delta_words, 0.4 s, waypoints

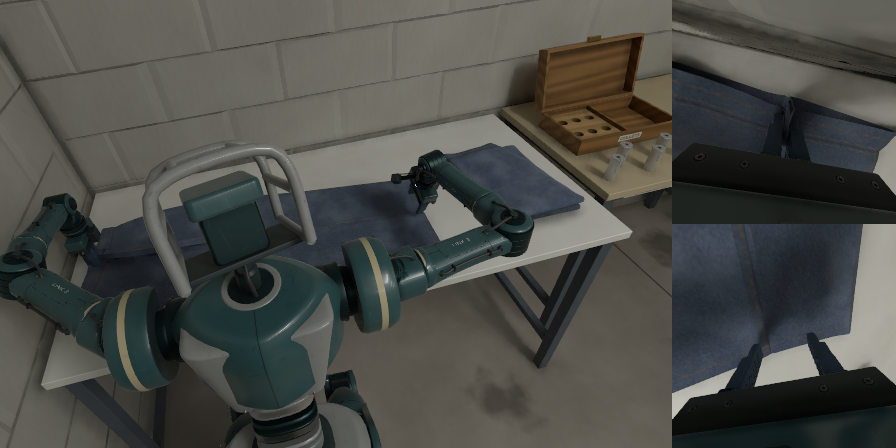R 191 826 992, -10 92 39, -22 -40 89, 62. L -770 853 830, 1 100 0, -24 0 97, 7. Base. Camera 1673, -5 67 74, 100 7 0

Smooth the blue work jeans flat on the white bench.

R left 6 up 7 near 12 tipnear 13 tipright 3 open 47 L left 1 down 2 tipaway 0 close 2 B500500500
